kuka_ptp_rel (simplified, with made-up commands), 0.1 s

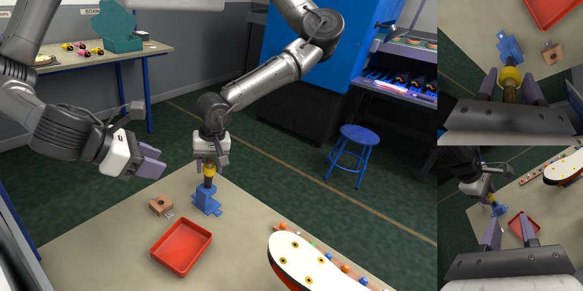R joints 10 35 -20 100 -93 71 -68, 443 -192 1093, 8 83 -56, 100 -9 0, 36. L joints 66 9 -118 92 61 -62 -105, 368 -18 975, 0 0 -100, -39 -92 0, 46. Torso joints 624. Base. Camera 858 -296 1430, -71 43 -56, 47 88 8

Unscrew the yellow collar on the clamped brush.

R: PTP_REL {A1 0.00, A2 0.01, A3 0.01, A4 0.05, A5 0.00, A6 0.01, A7 0.05}
L: PTP_REL {A1 1.37, A2 -0.81, A3 -1.88, A4 -0.03, A5 1.31, A6 1.69, A7 -10.13}
